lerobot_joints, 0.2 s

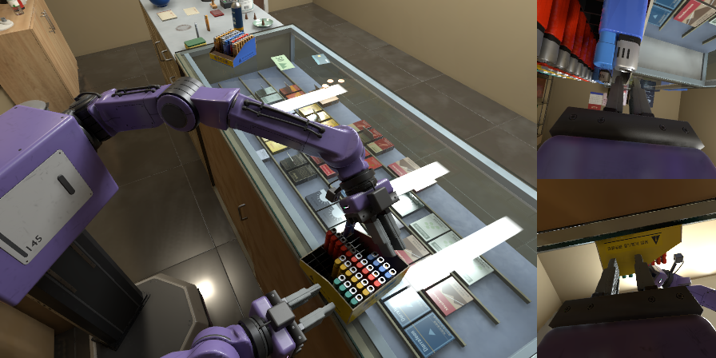R joints 98 26 66 77 68 -6 -144, 704 24 48, 61 75 -24, -78 63 0, 30. L joints 112 2 2 36 60 -49 -55, 811 152 86, 62 -51 -59, 63 77 0, 16. Torso joints 759. Camera 713 -196 610, -26 63 -74, 94 33 -5
{"right_j1.pos": 97.7, "right_j2.pos": 26.2, "right_j3.pos": 66.0, "right_j4.pos": 77.4, "right_j5.pos": 67.7, "right_j6.pos": -6.0, "right_j7.pos": -143.8, "right_grip.pos": 32, "left_j1.pos": 112.4, "left_j2.pos": 2.0, "left_j3.pos": 2.1, "left_j4.pos": 35.6, "left_j5.pos": 60.3, "left_j6.pos": -49.3, "left_j7.pos": -54.5, "left_grip.pos": 17, "t1.pos": 758.6}

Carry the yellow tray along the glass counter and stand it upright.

{"right_j1.pos": 98.0, "right_j2.pos": 24.6, "right_j3.pos": 65.3, "right_j4.pos": 75.8, "right_j5.pos": 67.8, "right_j6.pos": -6.4, "right_j7.pos": -142.7, "right_grip.pos": 32, "left_j1.pos": 112.0, "left_j2.pos": 2.1, "left_j3.pos": 2.6, "left_j4.pos": 36.8, "left_j5.pos": 60.5, "left_j6.pos": -48.0, "left_j7.pos": -56.5, "left_grip.pos": 17, "t1.pos": 758.7}
